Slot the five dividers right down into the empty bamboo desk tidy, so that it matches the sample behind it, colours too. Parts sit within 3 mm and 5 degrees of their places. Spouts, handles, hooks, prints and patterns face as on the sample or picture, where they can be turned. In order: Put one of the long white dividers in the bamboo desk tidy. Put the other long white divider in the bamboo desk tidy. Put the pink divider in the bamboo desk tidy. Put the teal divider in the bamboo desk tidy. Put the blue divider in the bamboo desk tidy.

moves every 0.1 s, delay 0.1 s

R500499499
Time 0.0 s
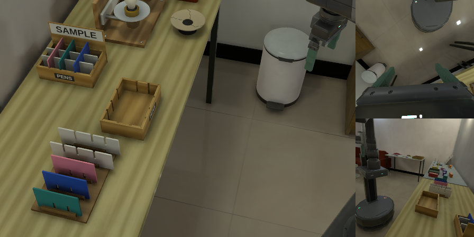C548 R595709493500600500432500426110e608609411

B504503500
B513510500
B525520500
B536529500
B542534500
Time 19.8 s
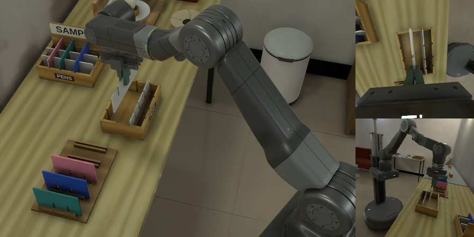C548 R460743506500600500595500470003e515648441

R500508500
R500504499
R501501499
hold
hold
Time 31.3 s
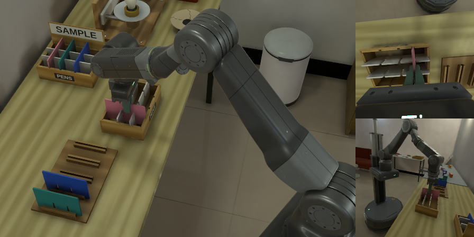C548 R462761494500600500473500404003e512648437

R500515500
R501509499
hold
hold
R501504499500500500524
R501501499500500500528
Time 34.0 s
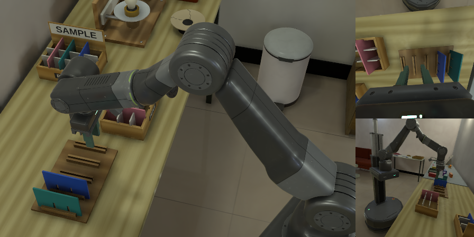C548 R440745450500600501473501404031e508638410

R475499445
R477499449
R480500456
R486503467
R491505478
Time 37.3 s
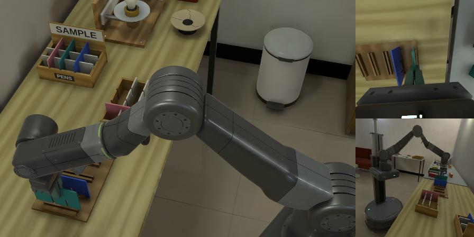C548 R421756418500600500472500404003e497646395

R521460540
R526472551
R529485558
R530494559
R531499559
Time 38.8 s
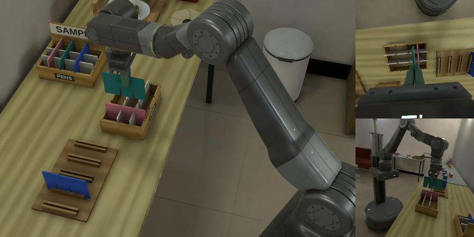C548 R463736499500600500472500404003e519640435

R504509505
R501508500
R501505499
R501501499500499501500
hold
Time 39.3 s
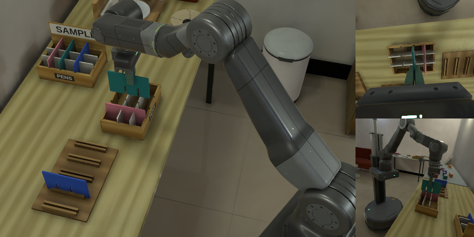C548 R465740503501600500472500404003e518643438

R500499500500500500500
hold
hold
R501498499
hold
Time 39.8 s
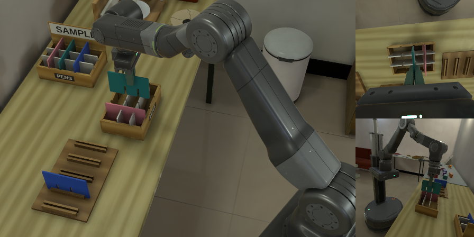C548 R465740503500600500473500404003e518643438

hold
R501499499
hold
hold
hold
R500499499
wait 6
R501500500
hold
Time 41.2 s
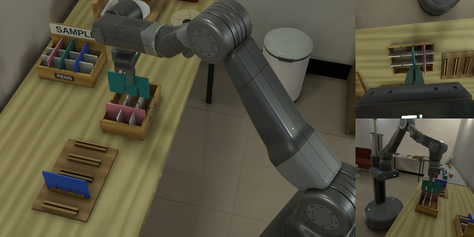C548 R465740503500600500473500404003e518642438

hold
hold
R500504500
R500510500
R500513500
R501513500
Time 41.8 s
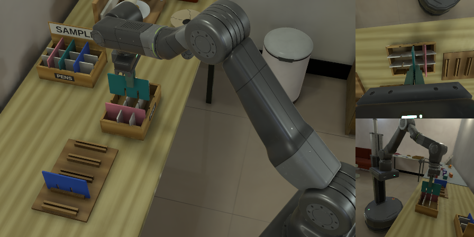C548 R465743504500600500473500404003e518644439

R501511499
R501509499
R501509499
R501512500
R501515500
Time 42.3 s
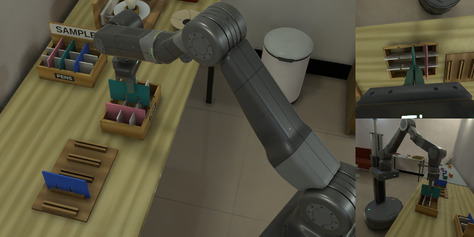C548 R465749504500600500473500404003e516646440

R501518500
R501521500
R501522500
R501521500
R501520499
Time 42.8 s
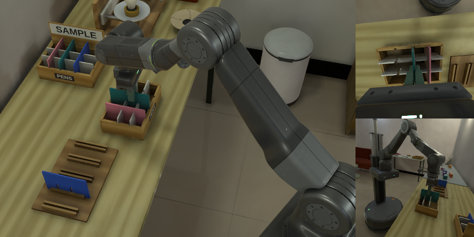C548 R465758504500600500473500404003e514650442

R501517499
R502514500
R502509500
hold
hold
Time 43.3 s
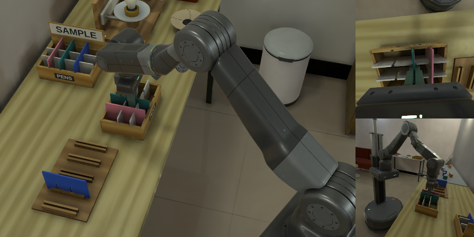C548 R464764504500600500473500404003e512653443

R502504500500500500524
R502501499500500500528
R502500499
hold
hold
hold
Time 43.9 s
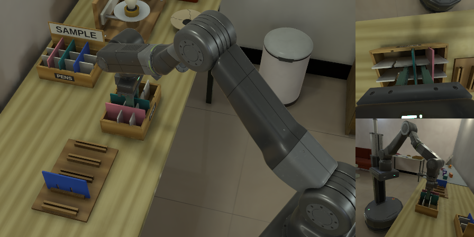C548 R465764504500600500473500404031e512653443

hold
R500498500
R500495500
R501489499
R500476498
R499464495
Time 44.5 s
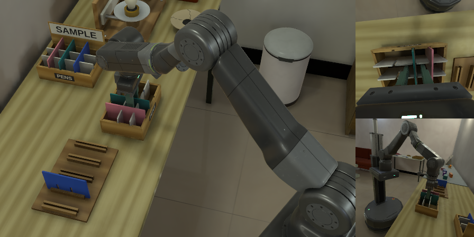C548 R465762504500600500473500404031e513652443

R493461486
R487466473
R479479459
R473491449
R469498443
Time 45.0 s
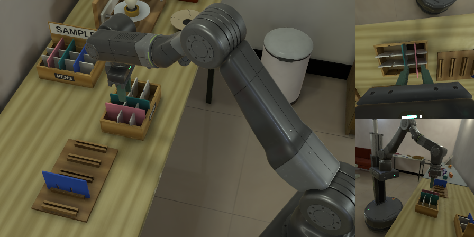C548 R459745493500600500473500404031e515642433

R469499441
R470499441
R470500441
R469500441
R469499441
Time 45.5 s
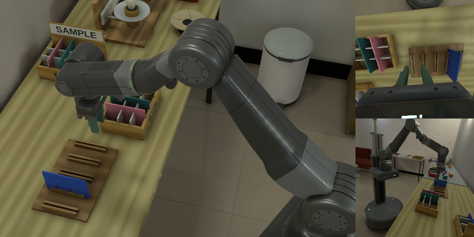C548 R442745462500600500473500404031e508640417

R471499444
R475500450
R480502461
R486504473
R493507485
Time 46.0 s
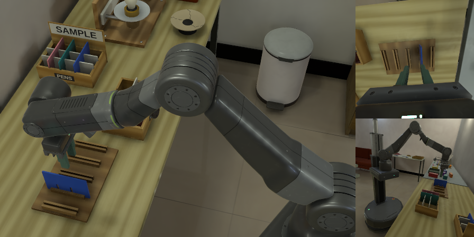C548 R426746435500600500473501404031e501643403

R498509494
R501508498
R501504500
hold
R501499500500501500500
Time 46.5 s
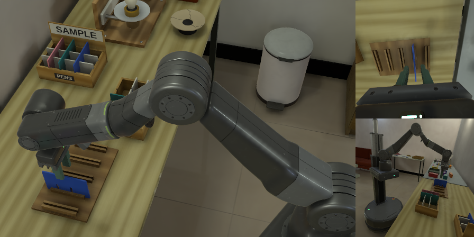C548 R424749431500600500473500404031e499645401

R502499500
hold
R501499501
R499501501
R498506501
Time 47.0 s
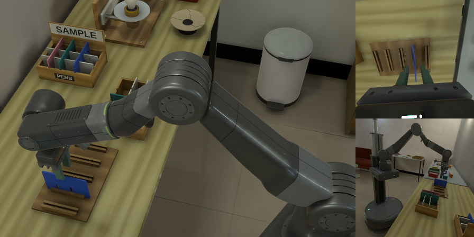C548 R424750431500600500472500404031e499645401

R497514502
R496521502
R498525501
R500522500500500501477
R501515500
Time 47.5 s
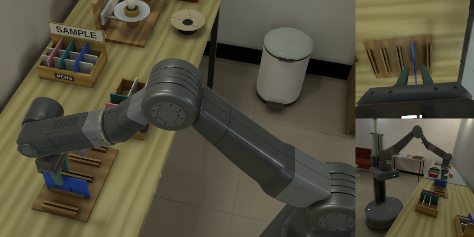C548 R422758432501600500472500404031e495651402

R501507500
hold
hold
R501499500500500500494
hold
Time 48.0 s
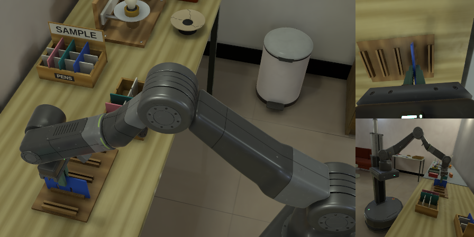C548 R422763432500600500472500404006e493653402

hold
hold
R501496500
R501490500
R502477501
R503465502500502500500
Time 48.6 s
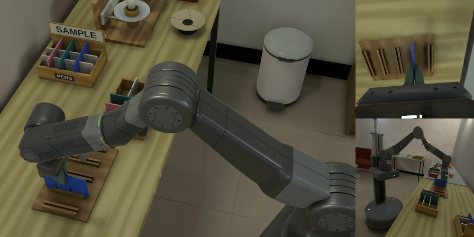C548 R422761432500600500472500404003e494652402

R505455507500508500500
R508453514500515500500
R513459523500524500500
R517469531500532500500
R519482535500537500500
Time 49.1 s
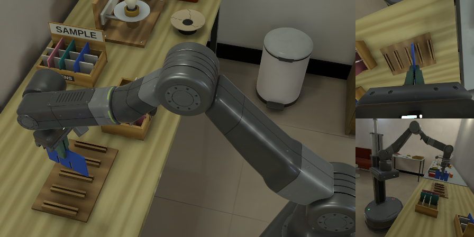C548 R425740438500600500452500412003e502642404

R520492537500539500500
R521497538500540500500
R521498538500540500500
R521499538500540500500
R521500538500540500500
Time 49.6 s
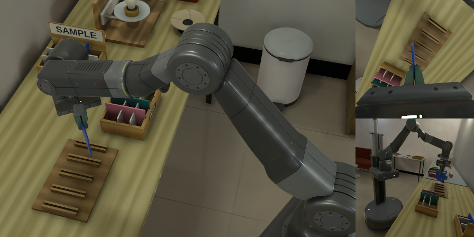C548 R436735459500600500404500472003e508639413

R521499537501540500500
R520499537501540500500
R520499537500541500500
R521499538500541500500
R521499538500540500500
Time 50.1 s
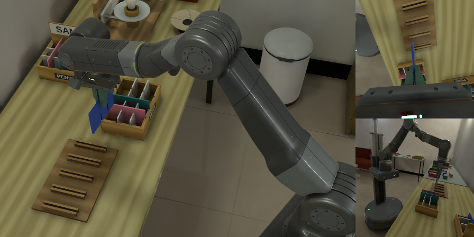C548 R447736479500600500411500546003e512639423

R521499537500540500500
R520499537501540500500
R520499538501540500500
R520499537500540500500
R520499537500539500500
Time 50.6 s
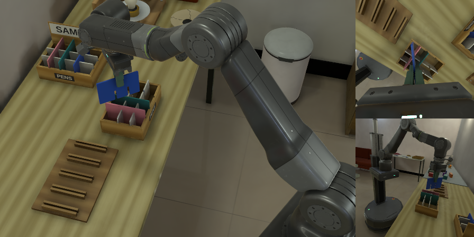C548 R458736499500600500465500594003e516642434

R518499534501536500500
R517500529501532500500
R513502522500525500500
R508504515500517500500
R504508507500509500500
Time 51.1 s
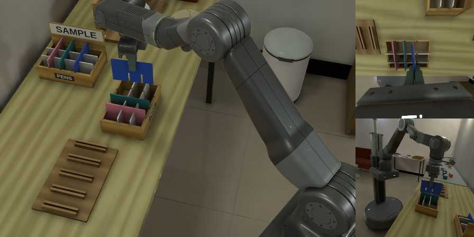C548 R466736515500600500522500598003e519647444

R502509502
R501507500
R501503499
hold
hold
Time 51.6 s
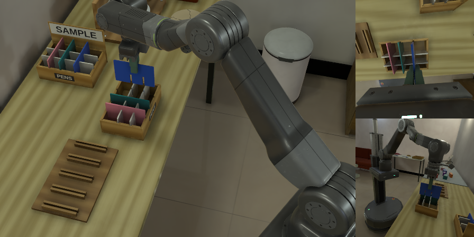C548 R467740516500600500527500596003e518649446

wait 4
R500505500500501500500
R499511500
R499514500
R499513500
R500511500
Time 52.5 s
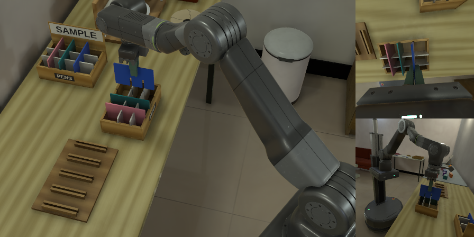C548 R467744516500600500528500596003e517651446

R501509499
R501509499
R501512499
R501516499
R501519499
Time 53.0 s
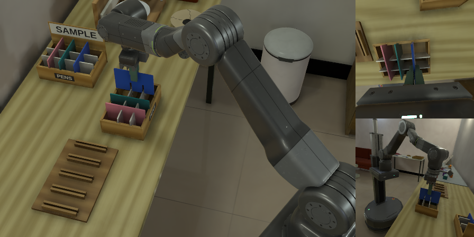C548 R467750517500600500528500596003e516653448

R501520499
R501521499
R501521499
R500521499
R500518499
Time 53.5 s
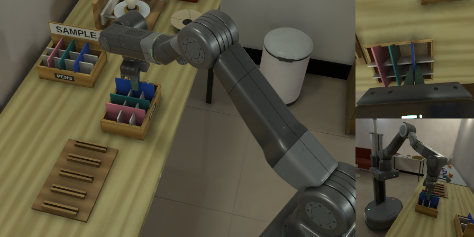C548 R467759516500600500528500596003e514657449

R501515499
R501508499
hold
hold
R501504499500500500524
R501501499500500500528
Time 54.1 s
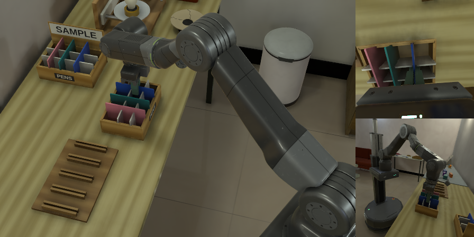C548 R467763516500600500527500596003e513660450

R501500499
hold
hold
hold
R500496499
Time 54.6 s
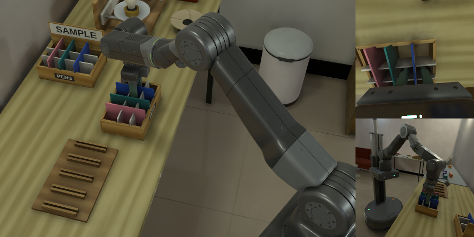C548 R467764516500600500527500596031e513659450

R500491500
R501481499
R502470498500500500529
R503461496
R504456495
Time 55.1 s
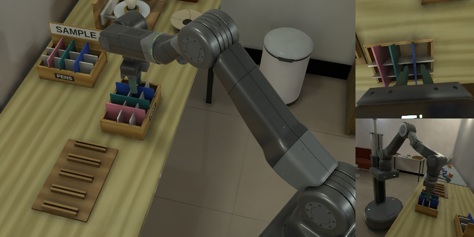C548 R467756516500600500527500596031e515655449

R505456495
R503461496
R502476498
hold
hold
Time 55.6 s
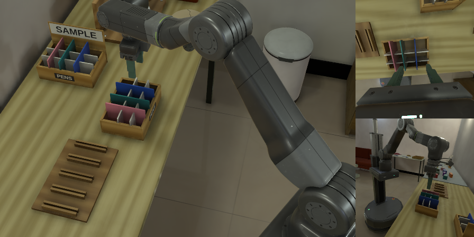C548 R468736514500600500528500596060e520646444

hold
hold
hold
hold
hold
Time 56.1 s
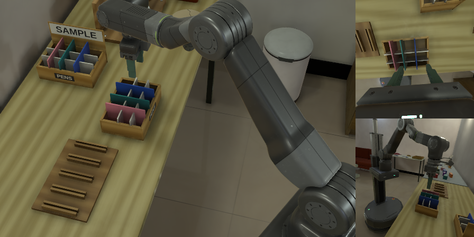C548 R468737515500600500528500596060e520646444

hold
hold
hold
hold
hold
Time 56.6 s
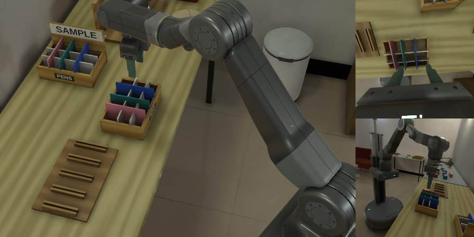C548 R468737515500600500528500596060e520646444

done
